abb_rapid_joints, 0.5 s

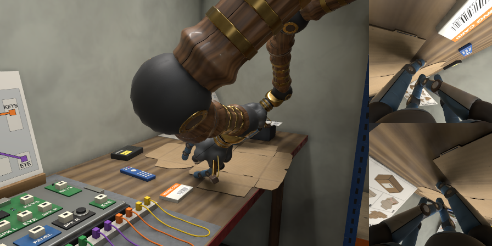R joints -4 74 128 66 -43 -76 151, 814 -384 48, 54 49 -68, -52 83 18, 0, tips 0 29 159, 35 1 190, -1 38 190, -32 4 190. L joints 43 47 -118 102 -9 -62 8, 682 10 47, 75 -16 -65, 2 98 -22, 0, tips 0 -25 163, 34 -1 189, -1 -35 190, -32 -4 189. Torso joints 445. Base. Camera 31 726 401, 68 -70 -22, -72 -69 1
T_ROB_R: MoveAbsJ [-3.8,73.9,128.0,66.4,-43.4,-75.6,151.2], vmax, fine, tool0;
T_ROB_R: g_MoveTo 0.0;
T_ROB_R: Set_thumb [0.0,29.3,158.7];
T_ROB_R: Set_index [34.5,0.7,190.0];
T_ROB_R: Set_middle [-0.9,38.0,190.5];
T_ROB_R: Set_ring [-31.6,3.7,189.7];
T_ROB_L: MoveAbsJ [43.4,47.5,-118.0,101.7,-9.0,-61.7,7.9], vmax, fine, tool0;
T_ROB_L: g_MoveTo 0.0;
T_ROB_L: Set_thumb [0.0,-25.2,162.6];
T_ROB_L: Set_index [34.3,-1.2,189.5];
T_ROB_L: Set_middle [-0.9,-34.5,190.1];
T_ROB_L: Set_ring [-32.0,-3.8,189.4];
Set_torso [444.5];
Set_base [0.0,0.0,0.0];

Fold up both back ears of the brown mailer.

T_ROB_R: MoveAbsJ [-2.9,73.4,128.0,64.8,-43.7,-76.3,151.6], vmax, fine, tool0;
T_ROB_R: Set_thumb [0.0,31.1,157.6];
T_ROB_R: Set_index [37.5,13.9,190.2];
T_ROB_R: Set_middle [-0.9,35.8,190.1];
T_ROB_L: MoveAbsJ [41.8,47.7,-117.2,101.3,-7.5,-63.6,6.6], vmax, fine, tool0;
T_ROB_L: Set_thumb [0.0,-26.6,161.3];
T_ROB_L: Set_index [40.6,-14.8,190.4];
T_ROB_L: Set_middle [-0.9,-33.0,189.4];
T_ROB_L: Set_ring [-31.9,-4.0,189.2];
Set_base [-0.1,0.1,-0.1];
